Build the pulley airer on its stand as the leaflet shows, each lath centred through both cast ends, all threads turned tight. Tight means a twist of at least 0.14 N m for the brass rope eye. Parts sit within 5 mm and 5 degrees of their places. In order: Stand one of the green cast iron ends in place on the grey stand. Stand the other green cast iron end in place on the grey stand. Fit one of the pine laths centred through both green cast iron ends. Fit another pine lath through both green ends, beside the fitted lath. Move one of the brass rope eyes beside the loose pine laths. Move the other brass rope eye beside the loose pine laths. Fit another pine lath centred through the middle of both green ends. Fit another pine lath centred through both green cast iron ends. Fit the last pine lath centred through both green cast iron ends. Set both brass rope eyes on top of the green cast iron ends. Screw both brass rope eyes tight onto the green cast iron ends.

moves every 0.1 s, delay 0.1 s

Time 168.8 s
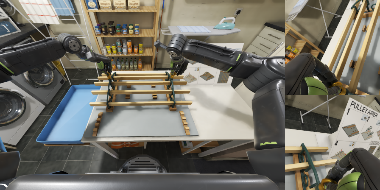C550 R545590372499600501571500571000t517541623i521551624m505555625r487550622l472552609e590546307 L446590370500600499431499428000t517457623i520444625m504446625r487450622l473448609e386543291 E500550

R501496500500547500500t501517493i499492497m500494497e455475513 L499497498500551499500
R501496501500540500500t500506498i500497499m500498499e459477509 L500497498499552499500
R501496501500528500500t500499500i500501500m500501500r500501500l500501500e469485505 L500496498500549500500t499484493i500513495m501506497
R501496501500513501500t501497500i500503500m500503500r500504500l500504500e483491502 L501496498500539500500t500494498i500504499m500502499
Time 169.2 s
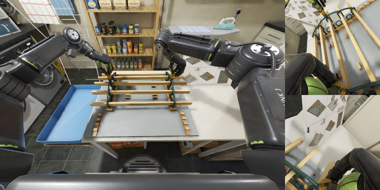C550 R546590372500600501599500510000t515540623i521552625m505556625r487550622l472552609e572537312 L446591369501600498400501500000t516457623i520444625m504447625r487450622l473448609e402552305 E500550

R501495500500501501500t502496500i500504500m500504500r500506500l500505500e494491499 L501496497500528501500t500501500i500499500m500499500r500499500l500499500
R500492498500488500500t502490500i500512500m500509500r500513500l500512500e505487495 Lt500503500i500497500m499497500r500496500l500496500
R500489497500476500500t501489500i500513500m499507500r500510500l500509500e515486493 L500496497500500501500t500504500i500495500m500495500r500494500l500495500
R499487497500461500500t500493500r500508500l500507500e529486487 L500494497500487501500t499511500i501490499m500489500r500488500l500488500
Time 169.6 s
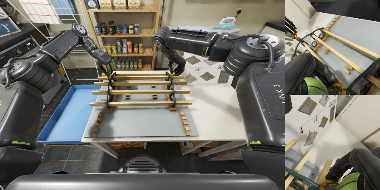C550 R545589372500600502599500511010t516535624i521558625m505561625r487557622l472559609e571533311 L445590369500600498405501533002t517460624i519442626m504445625r487449622l473447609e410550309 E500550

R499487498500449500500t499498501i500503501r500505500l500505500e540489482 L500492498500476501500t499513500i501491499l500491500
R500492498500443500500i500499501r500503500e548500479 L501489499500461501500t499509501i501496500r500492500l500493500
R500496498500442500500e548508478 L502488499500449501500t499503500i501501500r500495500l500495500
R501498498500445500500e543511478 L502491499501447500500
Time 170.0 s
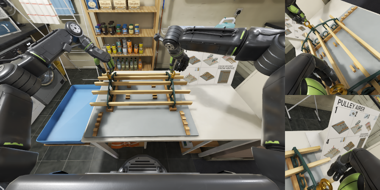C550 R545584372499600501562500579023t515528625i521566626m504565625r487566622l472568609e593530302 L445587369499600498401499489024t515473624i520433625m504434625r487436622l473436609e395549300 E500550

R501498498500450500500 L502495499501451500500t500499500
R501499498500454500500 L501498500501454500500e482487481
R501500499500456501500 L501500500500455500500
R501500499500456501500 L502499500500455500500
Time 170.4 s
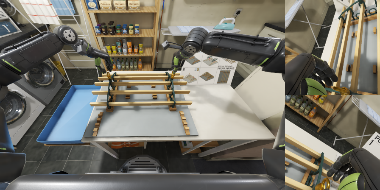C550 R545584371500600500493500600023t515528625i521566626m504565625r487566622l472568609e606535294 L446585370499600498433498426022t515472624i521435625m504434625r487434622l473433609e386544291 E500550

R501500499500456501500 L502499500500456500500e504484501
R502499499500457501500 L502498500501456500500e510481506
R501499499501457500500e497521507 L500499500501456500500
R501499499501454500500e488534516 L500499500500453501500
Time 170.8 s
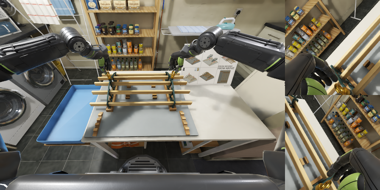C550 R545584371500600500435500576023t515528625i521566626m504565625r487566622l472568609e608543294 L446585370500600499491499400022t515472624i521435625m504434625r487434622l473432609e389537293 E500550

R501501498500451500500e477538524 L500499501499449501500
R502503498500452500500 L500498501500446501500
R501503499500455500500 L499500500500444501500e544492527
R500502498500463499500 L499501499500446501500
